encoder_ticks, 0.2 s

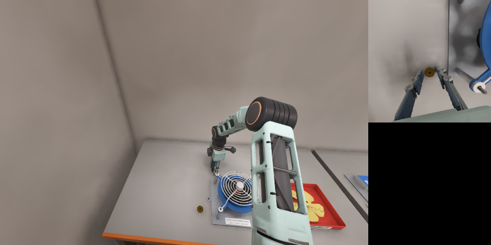R joints 9 59 17 85 -24 40 -84, 590 28 827, -1 -1 -100, -97 -23 1, 42. Torso joints 422. Base. Camera 8 144 1574, 81 9 -59, 11 -99 0
2146,2715,2246,3016,1776,2508,1095,42,422,0,0,2048

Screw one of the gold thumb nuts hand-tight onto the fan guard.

2146,2718,2245,3016,1774,2504,1095,21,422,0,0,2048
